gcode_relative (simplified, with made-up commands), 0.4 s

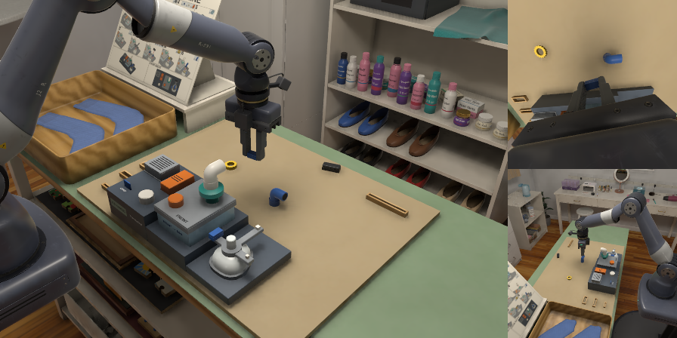R 573 -130 140, 0 0 -100, 21 -98 0, 25. Base. Camera -69 -800 716, 58 60 -56, 71 -70 -2

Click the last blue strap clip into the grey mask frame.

G91 G1 X-62.6 Y-58.4 Z0.1 A0.4 B0.3 C-32.6 S0.2
